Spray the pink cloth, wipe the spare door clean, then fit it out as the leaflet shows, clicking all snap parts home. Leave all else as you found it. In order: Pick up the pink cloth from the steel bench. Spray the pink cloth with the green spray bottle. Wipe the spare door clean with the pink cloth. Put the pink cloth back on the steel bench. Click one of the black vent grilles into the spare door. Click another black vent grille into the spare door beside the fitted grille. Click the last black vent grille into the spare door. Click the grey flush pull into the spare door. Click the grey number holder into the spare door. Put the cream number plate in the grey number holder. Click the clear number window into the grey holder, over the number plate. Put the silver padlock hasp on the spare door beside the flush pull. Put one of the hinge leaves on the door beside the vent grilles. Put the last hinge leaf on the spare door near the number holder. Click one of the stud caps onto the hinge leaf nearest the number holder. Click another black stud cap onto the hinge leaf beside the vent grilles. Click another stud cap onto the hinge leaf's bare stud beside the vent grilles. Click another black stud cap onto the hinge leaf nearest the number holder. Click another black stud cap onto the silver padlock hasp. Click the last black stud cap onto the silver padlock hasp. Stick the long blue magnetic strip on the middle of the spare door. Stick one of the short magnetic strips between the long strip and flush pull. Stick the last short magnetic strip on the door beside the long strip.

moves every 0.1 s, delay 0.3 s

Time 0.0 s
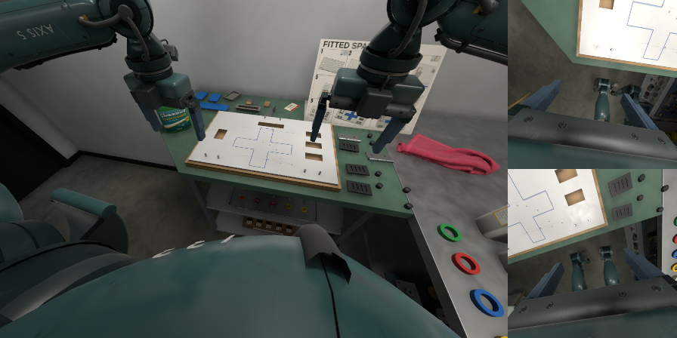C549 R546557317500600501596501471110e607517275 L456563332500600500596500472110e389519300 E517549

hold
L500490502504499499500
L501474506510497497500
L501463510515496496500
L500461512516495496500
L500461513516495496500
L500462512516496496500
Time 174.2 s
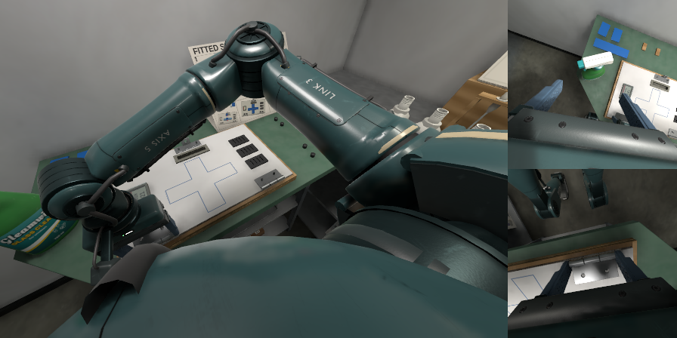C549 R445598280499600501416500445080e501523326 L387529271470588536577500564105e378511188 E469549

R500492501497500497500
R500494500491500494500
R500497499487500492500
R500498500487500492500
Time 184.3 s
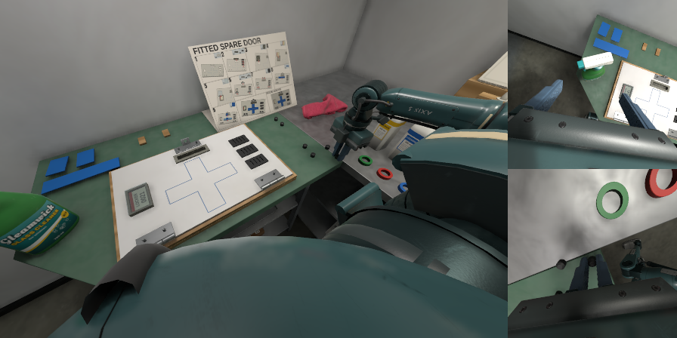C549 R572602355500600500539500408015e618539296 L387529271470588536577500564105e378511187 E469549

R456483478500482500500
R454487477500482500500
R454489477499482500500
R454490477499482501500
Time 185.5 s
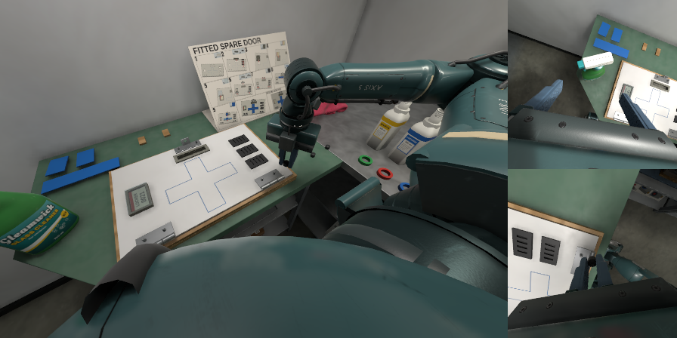C549 R520585328500600500591500458015e597532324 L387529271470588536577501564105e378511187 E469549

R453495477499482501500e443488519
R452495477500482501500
R452496477500482500500
R453498476499482500500
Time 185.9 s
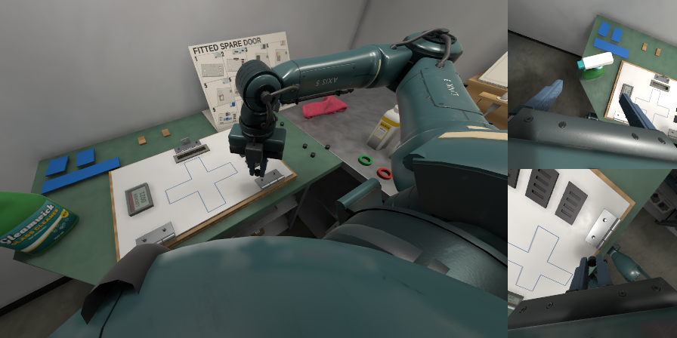C549 R500583317500600500599500484015e575527337 L387529271470588536577501564105e378511187 E469549

R453498476499482501500
R453498477500482501500e445496496
R452499477500482501500e444496491
R453501477500482501500
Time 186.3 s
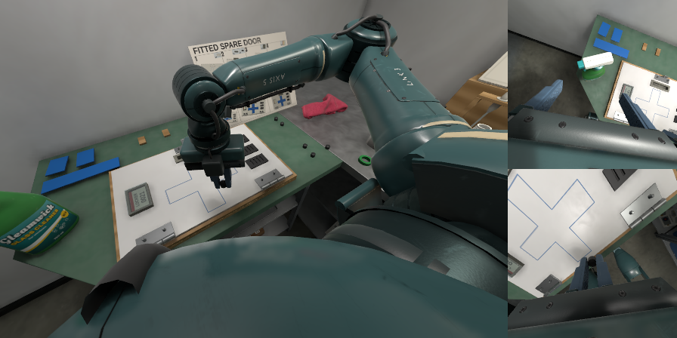C549 R479582307501600500599499511015e549523342 L387529271470588536577501564105e378511187 E469549

R454504477500482501500
R456510478500482501500
R460515480500483501500
R476516488500490501500
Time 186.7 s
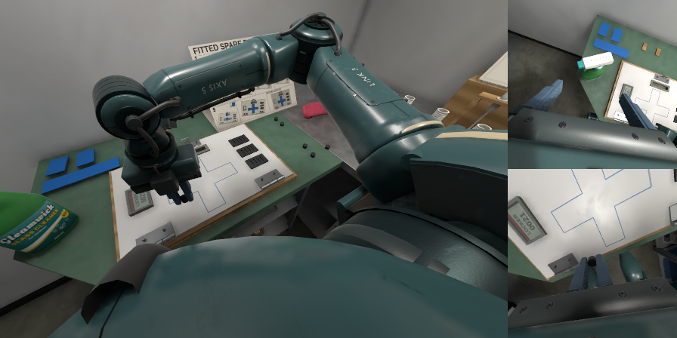C549 R459582297501600500593499537015e525522338 L387529271470588536577501564105e378511187 E469549

R491514497
R500509501500500500500
R501504501500500500500
R500500500
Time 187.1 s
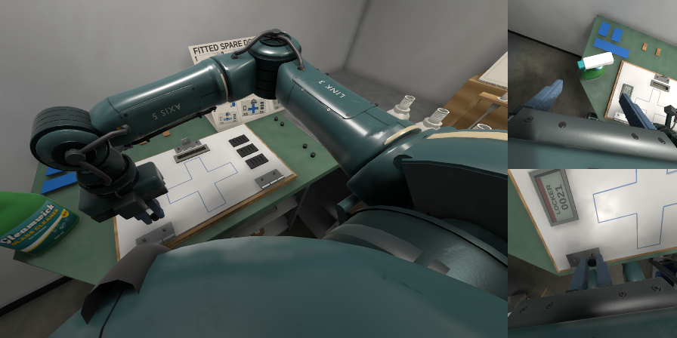C549 R446587290500600500584500554015e508526332 L387529271470588536577500564105e378511188 E469549

hold
hold
hold
R502503497
R503506493
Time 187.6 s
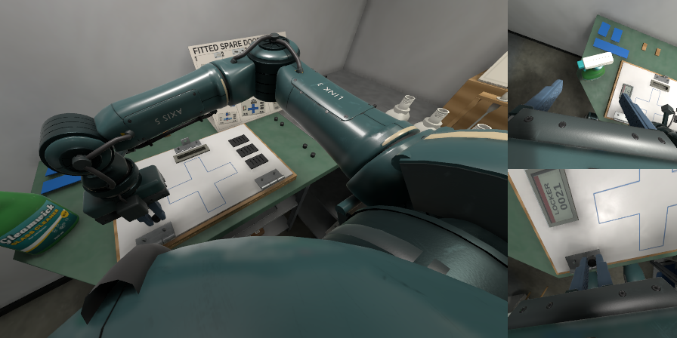C549 R446589290500600500584500554015e508528332 L387529271470588536577500564105e378511187 E469549

R503509492
R503510495
R502510498
R500509500
R500508500
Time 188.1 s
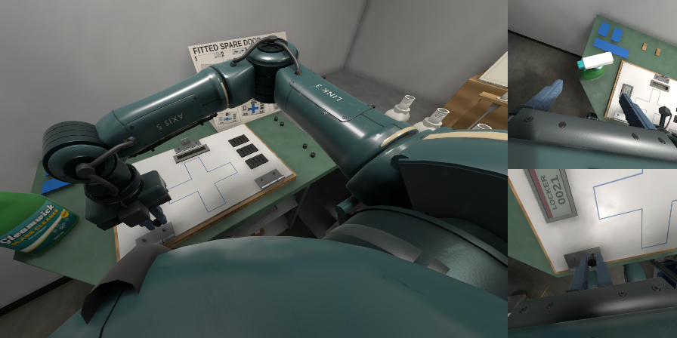C549 R447591287500600500584500554015e507529331 L387529271470588536577500564105e378511187 E469549

R500507500
R500507500
R500507500
R500508500
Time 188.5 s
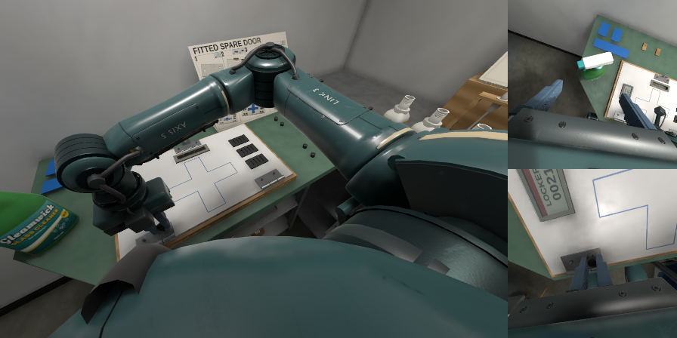C549 R447595287500600500584500554015e507531331 L387529271470588536577500564105e378511187 E469549

R500509500
hold
R500508500
hold
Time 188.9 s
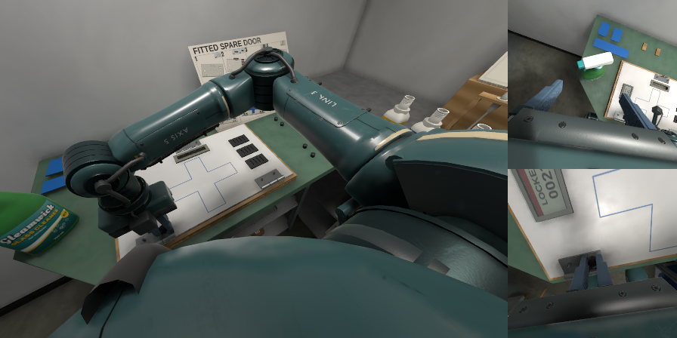C549 R447597287500600500584500554015e507532332 L387529271470588536577500564105e378511187 E469549

hold
R500506500
R500503500
R500500500
R500498500
hold
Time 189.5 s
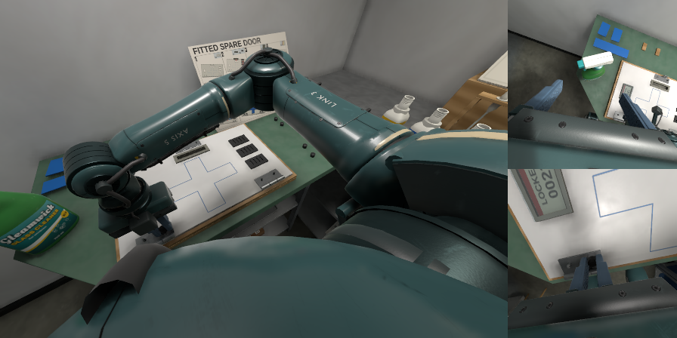C549 R447598287500600500584500554015e507532332 L387529271470588536577500564105e378511188 E469549

R500497500
hold
hold
R500497500500500500511
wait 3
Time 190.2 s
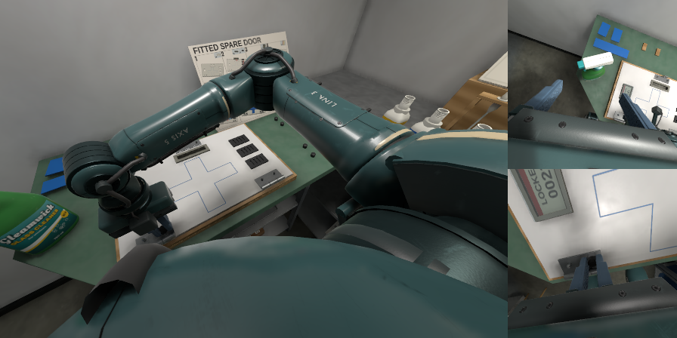C549 R447598287500600500584500554015e507532331 L387529271470588536577500564105e378511187 E469549

R500495500
R500485500
R508477506500501500506
R523476516500502500500
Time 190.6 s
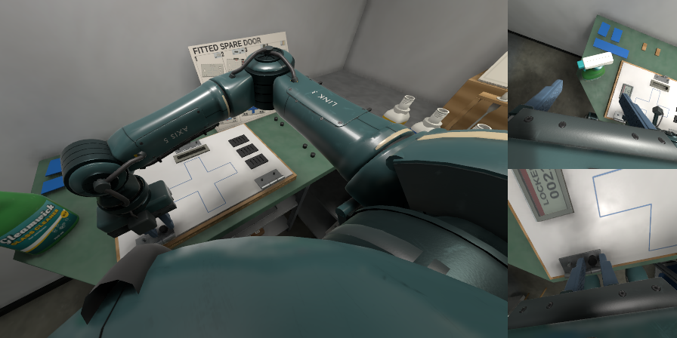C549 R447597287500600500584500554026e507532331 L387529271470588536577500564105e378511187 E469549

R536480524500503500500e541484517
R543486528500504499500e548487517
R545491529500504499500e552494515
R545494529500503499500
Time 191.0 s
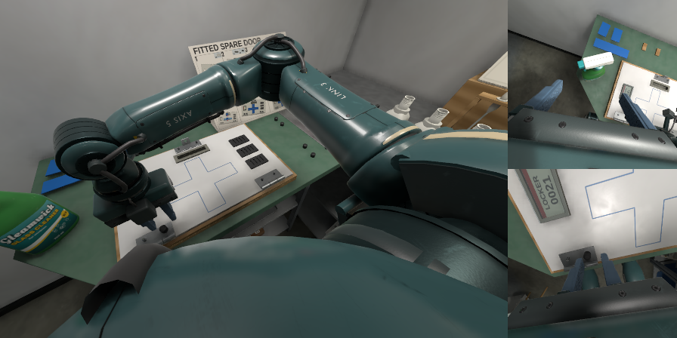C549 R451589290500600500585500553032e512527334 L387529271470588536577500564105e378511187 E469549

R544495529500503500500
R544496529500504500500
R545497530500504499500
R545497530500504499500
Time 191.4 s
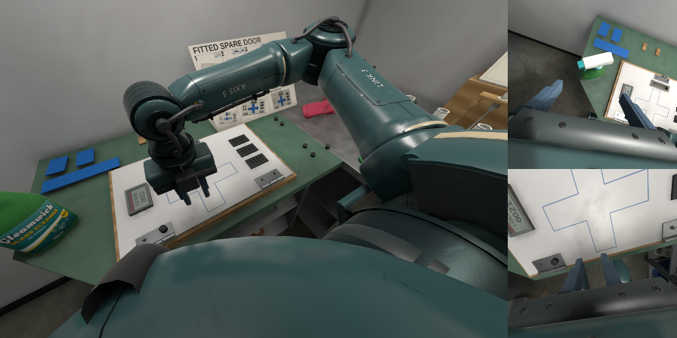C549 R472583304500600500588500548032e541524341 L387529271470588536577500564105e378511187 E469549

R545498529500503499500
R545499529500503499500e555505486
R544500529500504499500e553504482
R545500530500504500500e551505477
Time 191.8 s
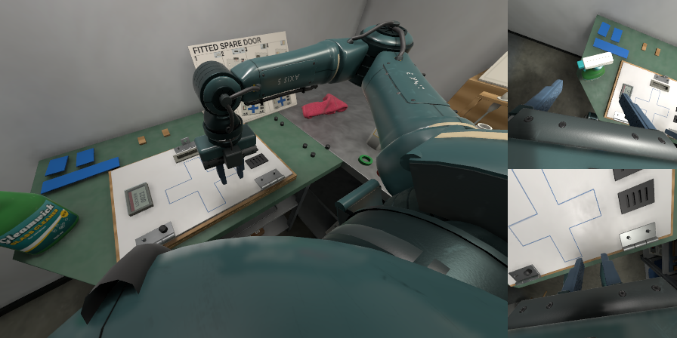C549 R489582315500600500590500543032e560526341 L387529271470588536577500564105e378511187 E469549

R545500529500504500500
R544500529500504499500
R544501530500503499500
R544502530500503500500
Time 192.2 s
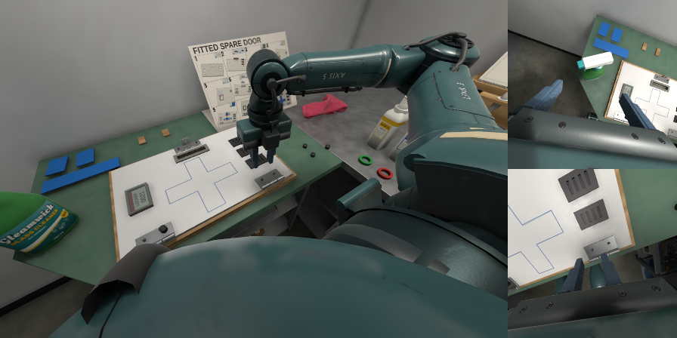C549 R508582328500600500592500538032e583528333 L387529271470588536577500564105e378511187 E469549

R545502529500504500500
R545503530501504499500
R544504530501504499500
R544505529500503499500
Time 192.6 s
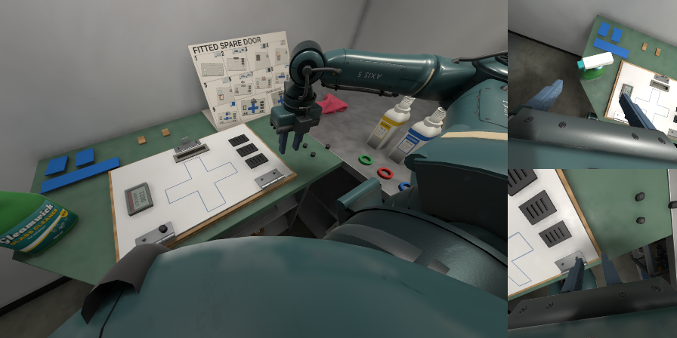C549 R527582341499600500594501534032e600532322 L387529271470588536577500564105e378511187 E469549

R545506529500503500500
R545507530500504500500
R542511528501504500500
R540518527501504499500
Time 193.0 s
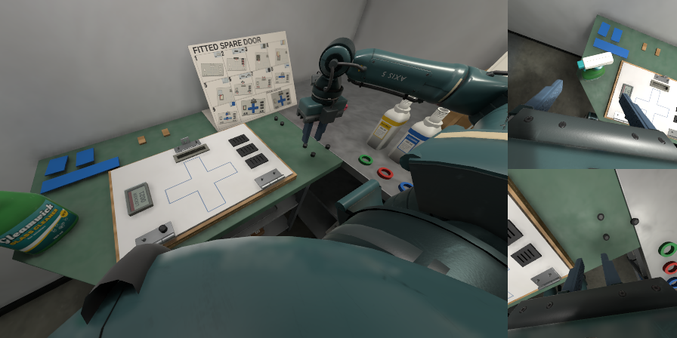C549 R548584355500600500596500528032e610536311 L387529271470588536577500564105e378511188 E469549

R530520520500503499500
R514518510
R503512502
R499505500501500500500
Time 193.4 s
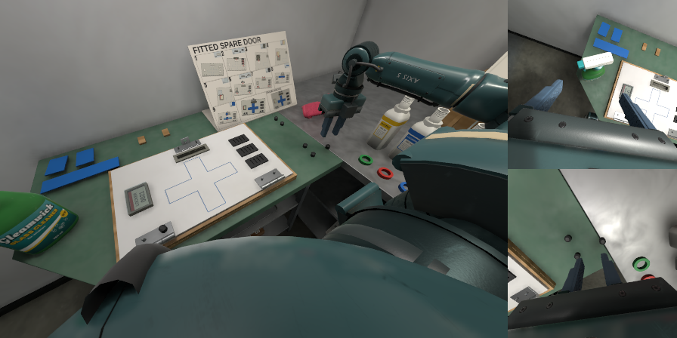C549 R564588366500600500597500523032e612537308 L387529271470588536577500564105e378511188 E469549

hold
hold
hold
hold
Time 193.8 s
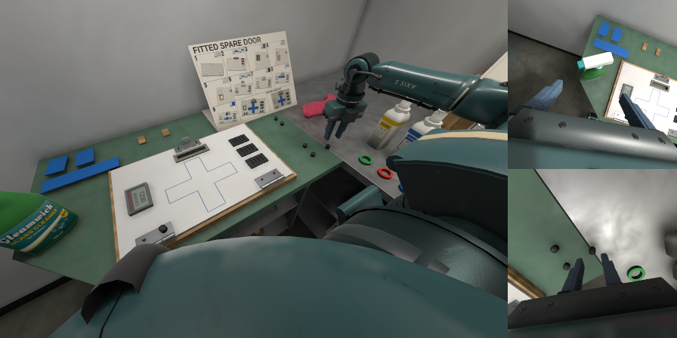C549 R568594368500600500598500522032e612537308 L387529271470588536577500564105e378511188 E469549

hold
R500513501
R501526501
R501526501
R500518500
R500511500
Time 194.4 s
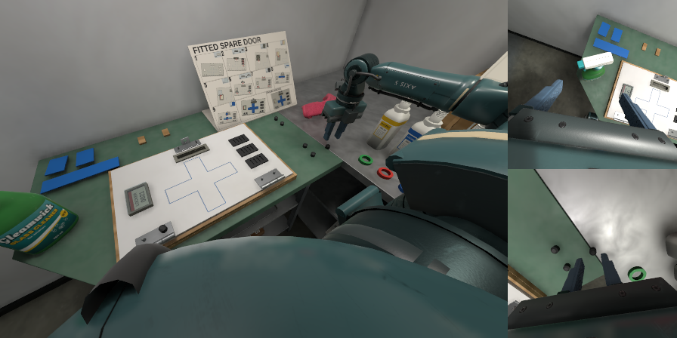C549 R567596369500600500598500522032e612537308 L387529271470588536577500564105e378511188 E469549

R500507500
hold
hold
R500500500500500500468
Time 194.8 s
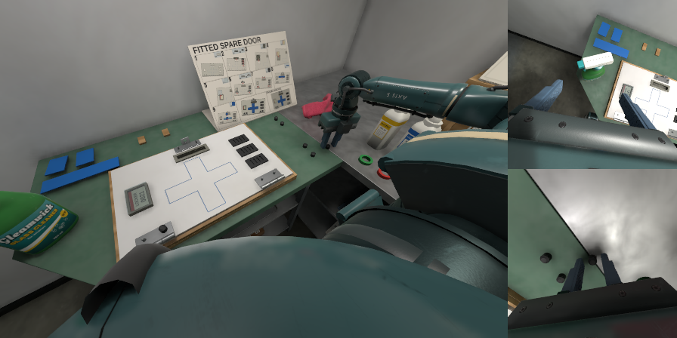C549 R568605369500600500598500522032e611537309 L387529271470588536577500564105e378511188 E469549

hold
hold
hold
hold
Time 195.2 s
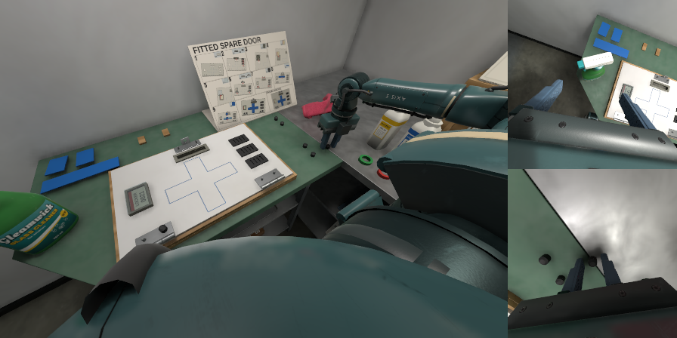C549 R568605369500600500598500522022e611537309 L387529271470588536577500564105e378511188 E469549

hold
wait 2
R500491500
R498481499
R487471492500497500500
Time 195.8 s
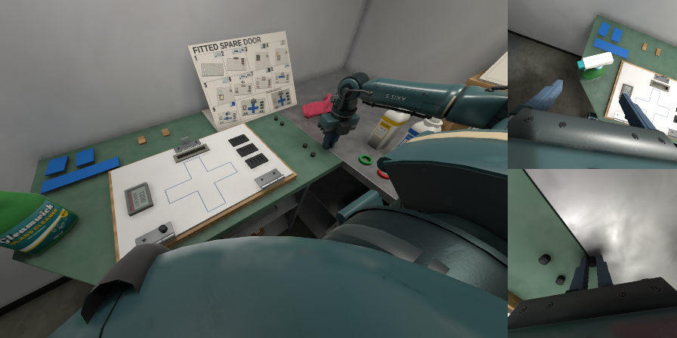C549 R568605369500600500598500522015e611537309 L387529271470588536577500564105e378511188 E469549

R474466483500494500500
R463468477500492500500
R458474474499492500500
R456480472499492500500
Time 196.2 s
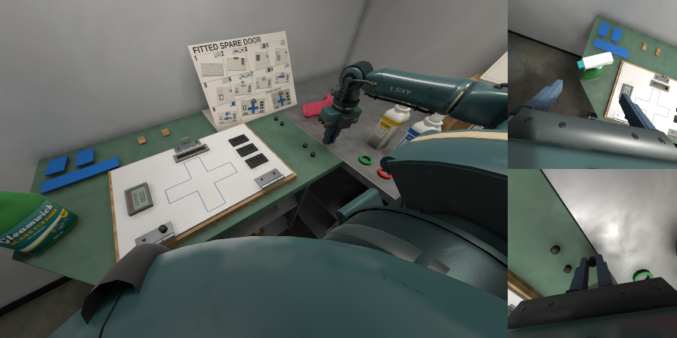C549 R564596366500600500597500525015e612537308 L387529271470588536577501564105e378511187 E469549

R454483471500492500500e487494517
R453486470500492500500e483490520 Le500499499
R453489471499492501500
R453492471499492501500
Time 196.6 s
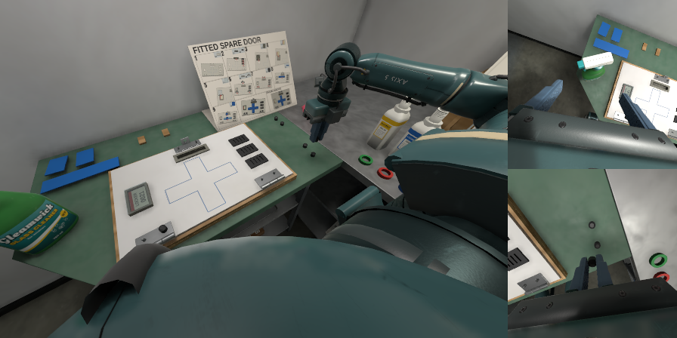C549 R544585353500600501593499537015e608536314 L387529271470588536577501564105e378511187 E469549

R453496470499492500500
R456506471500492500500
R461516475500493501500
R477519485500496501500
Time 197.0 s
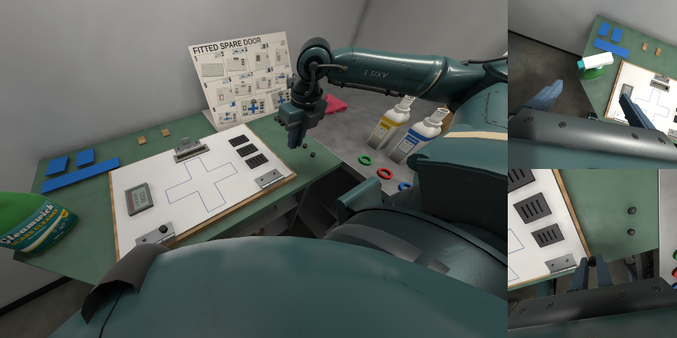C549 R526581342500600500588500547015e601532321 L387529271470588536577501564105e378511187 E469549

R492515495
R500508500
hold
hold
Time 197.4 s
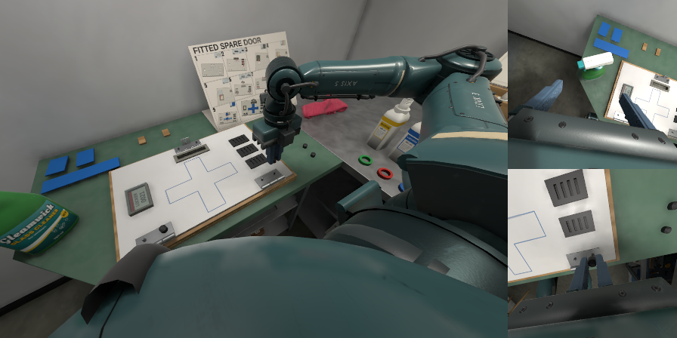C549 R513587333500600501584500554015e589531330 L387529271470588536577501564105e378511187 E469549

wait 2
R502504497
R504507494499500500500
R504510494
R502511496
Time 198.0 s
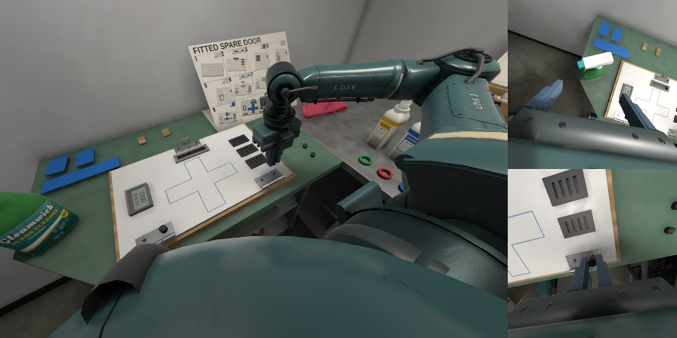C549 R514588333500600500584500554015e589532330 L387529271470588536577500564105e378511187 E469549

R501510498
R500509499
R500508500
R500507500
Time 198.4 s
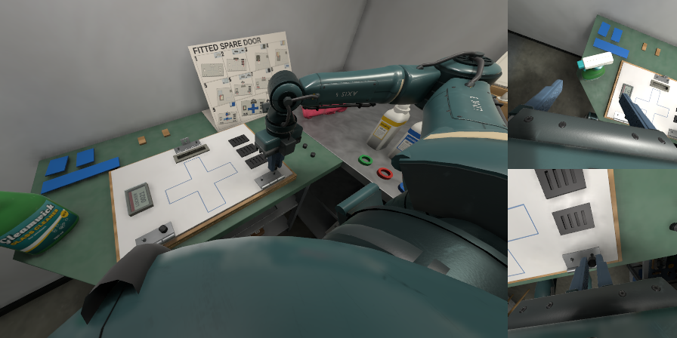C549 R515593331500600499584500554015e590534330 L387529271470588536577500564105e378511187 E469549

R500507500
R500507500
R500508500
R500509500
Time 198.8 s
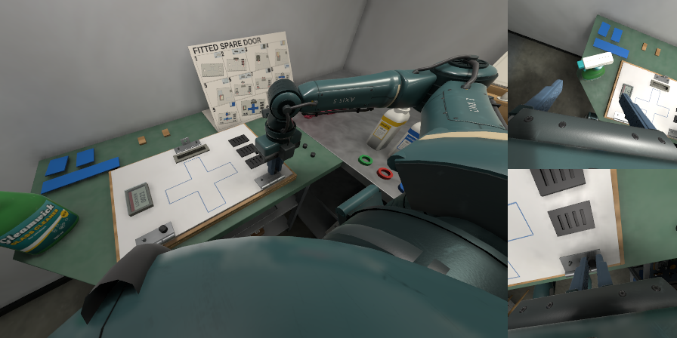C549 R515596331500600499584501554015e590535330 L387529271470588536577500564105e378511187 E469549

R500510500
Re499499500
hold
hold
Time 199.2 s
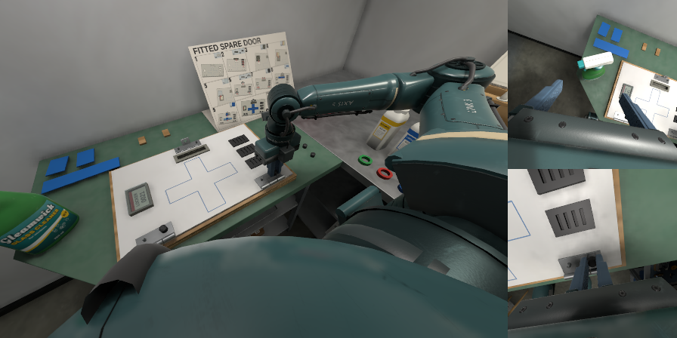C549 R515598331500600500584500554015e590535330 L387529271470588536577500564105e378511188 E469549

R500506501
R500504501
R500501501
R500499501
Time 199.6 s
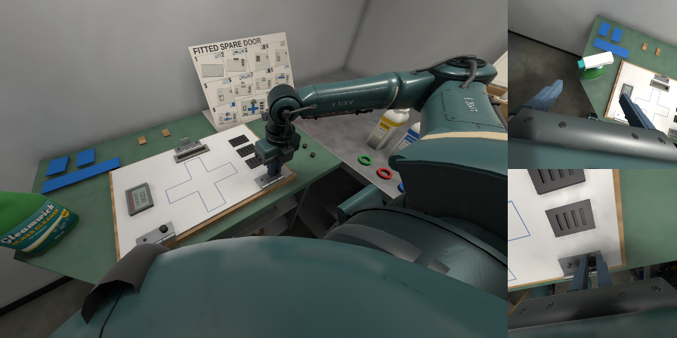C549 R515598331500600500584500554015e590535330 L387529271470588536577500564105e378511188 E469549

R500498501
hold
hold
R500498500500500499511
hold
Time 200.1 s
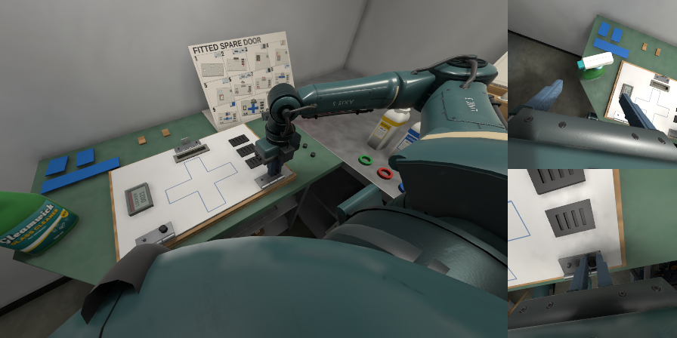C549 R515597331500600499584501554015e590534330 L387529271470588536577500564105e378511187 E469549

hold
hold
R500495500
R500484500
R509478507500502500506
